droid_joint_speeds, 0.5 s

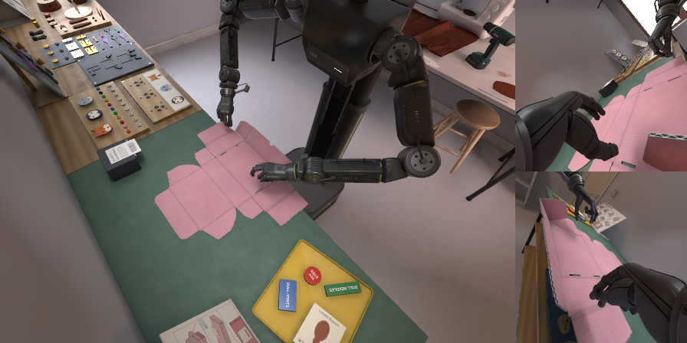R joints 50 71 -94 115 16 -11 49, 421 -206 832, 16 18 -97, 72 65 24, 0, tips 14 47 102, 22 40 104, 4 38 101, -8 35 50, -18 33 46. L joints 33 52 -66 104 52 -8 2, 499 105 865, 32 -39 -86, -59 63 -51, 48, tips 12 -9 105, 20 -70 106, 5 -70 105, -8 -34 56, -18 -33 50. Torso joints 767. Base. Camera 846 465 1629, -38 -42 -83, -77 63 4

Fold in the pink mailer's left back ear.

[-0.44, -0.10, 0.34, -0.18, -0.32, 0.08, 0.17, 1.00, 0.000, -0.002, 0.001, 0.001, 0.002, 0.000, 0.000, 0.000, 0.000, 0.000, -0.002, 0.007, -0.001, 0.000, 0.007, 0.96, -0.14, -1.35, -0.82, -0.38, 1.19, 0.93, 0.40, 0.000, 0.000, 0.000, 0.000, 0.000, 0.000, 0.000, 0.000, 0.000, 0.000, 0.000, 0.000, 0.000, 0.000, 0.000, 0.000, 0.000, 0.000, 0.000]
